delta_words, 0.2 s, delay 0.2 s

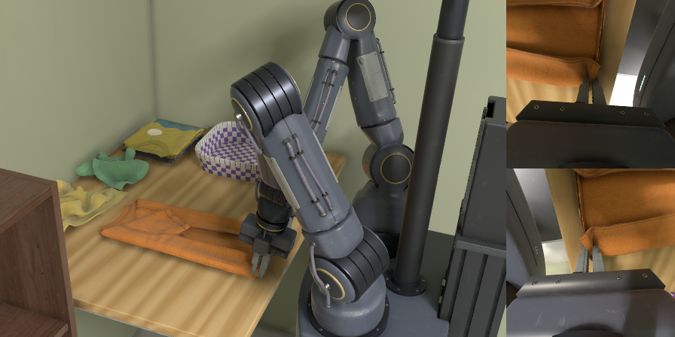R 92 850 1255, -17 98 6, -92 -18 35, 7. L 38 850 1111, -16 98 7, 92 18 -35, 6. Base. Camera 866, 1 48 88, 100 -3 0

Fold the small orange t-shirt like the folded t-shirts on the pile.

R left 12 up 30 away 5 tipright 1 open 1 L left 13 up 29 away 5 tipnear 1 tipright 1 open 1 B500500500
